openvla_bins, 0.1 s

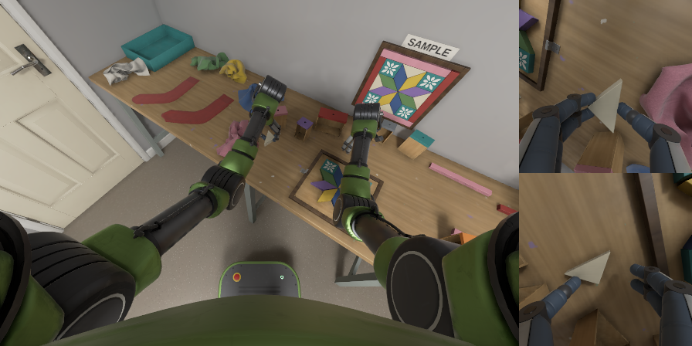R 419 -127 889, 0 50 87, -78 55 -32, 69, tips 0 -44 145, 12 42 147, -12 43 147. L 43 -153 840, 31 51 81, -92 -5 38, 28, tips 0 23 145, 12 -22 146, -12 -22 147. Base. Head 0 60. Camera 747, 0 -50 -87

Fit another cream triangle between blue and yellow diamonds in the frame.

129 127 127 128 139 148 141 128 128 128 128 128 128 128 128 128 128 128 128 128 128 128 26 128 128 128 128 128 128 128 128 128 128 128 128 128 128
